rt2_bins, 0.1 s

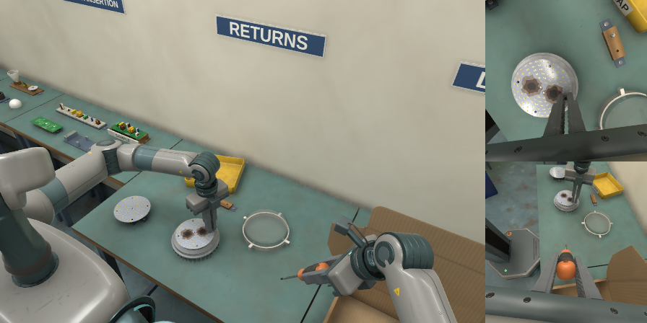R 421 -349 272, 15 55 -82, 97 -26 0, 32. L 544 45 58, 0 0 -100, 96 -29 0, 7. Base. Camera -49 -470 968, 65 42 -63, 54 -84 -1

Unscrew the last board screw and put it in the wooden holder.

0 128 128 128 128 128 128 255 128 128 128 128 128 128 255 128 128 128
